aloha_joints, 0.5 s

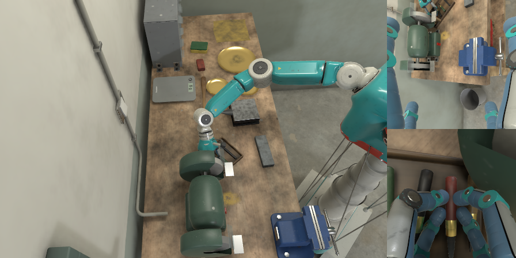R joints 44 73 -58 56 -48 60 -162, 524 -520 27, 35 51 -79, 73 -67 -10, 16, tips 0 -13 122, 11 0 121, 0 16 122, -17 0 123. L joints 84 42 -29 85 -68 89 -122, 458 63 437, -4 -76 -65, -99 14 -10, 126, tips 0 73 123, 73 0 123, 0 -73 123, -73 0 123. Torso joints 499. Camera 949 -161 1143, -38 -40 -83, -68 73 -4
[1.466, 0.736, -0.501, 1.491, -1.178, 1.548, -2.122, 1.00, 0.000, 0.073, 0.123, 0.073, 0.000, 0.123, 0.000, -0.073, 0.123, -0.073, 0.000, 0.123, 0.763, 1.271, -1.011, 0.980, -0.834, 1.046, -2.834, 0.13, 0.000, -0.013, 0.122, 0.011, 0.000, 0.121, 0.000, 0.016, 0.122, -0.017, 0.000, 0.123, 0.499]

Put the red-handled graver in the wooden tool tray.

[1.466, 0.735, -0.501, 1.490, -1.179, 1.548, -2.122, 1.00, 0.000, 0.073, 0.123, 0.073, 0.000, 0.123, 0.000, -0.073, 0.123, -0.073, 0.000, 0.123, 0.765, 1.271, -1.011, 0.975, -0.834, 1.050, -2.835, 0.23, 0.000, -0.021, 0.123, 0.021, 0.000, 0.123, 0.000, 0.022, 0.123, -0.024, 0.000, 0.124, 0.499]
